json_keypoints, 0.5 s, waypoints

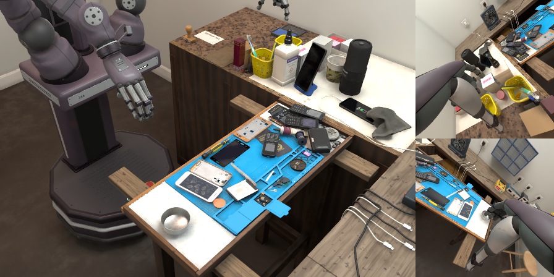R 539 -170 245, 0 0 -100, 100 0 0, 114, tips 15 -24 137, 21 109 141, 4 109 141, -13 110 136, -28 111 118. L 445 582 249, 0 0 -100, -100 0 0, 82, tips 15 25 137, 15 -110 141, 7 -35 82, -9 -32 75, -23 -30 67. Camera 1359 -702 933, -54 54 -65, 71 70 -1
{"right": {"points": [539.0, -169.4, 365.3, 471.6, -169.6, 245.5, 605.8, -169.6, 245.2], "thumb": [15.1, -24.4, 137.4], "index": [21.1, 109.2, 140.6], "middle": [3.9, 109.5, 140.5], "ring": [-12.6, 110.0, 135.9], "little": [-28.1, 111.1, 118.2]}, "left": {"points": [445.6, 582.2, 368.6, 394.3, 582.0, 248.7, 496.3, 582.1, 248.5], "thumb": [15.2, 24.6, 137.3], "index": [15.0, -109.6, 140.5], "middle": [6.7, -35.1, 82.2], "ring": [-9.0, -31.8, 75.4], "little": [-23.5, -30.3, 67.5]}}

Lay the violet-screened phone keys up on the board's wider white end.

{"right": {"points": [538.1, -197.6, 365.7, 470.8, -197.6, 245.8, 605.0, -197.7, 245.7]}, "left": {"points": [464.7, 566.7, 396.0, 425.3, 570.8, 276.1, 503.5, 565.1, 275.9], "thumb": [15.1, 7.4, 139.7], "index": [15.0, -93.5, 140.7], "middle": [6.6, -34.8, 80.0], "ring": [-8.6, -32.2, 70.4], "little": [-22.5, -31.3, 62.5]}}
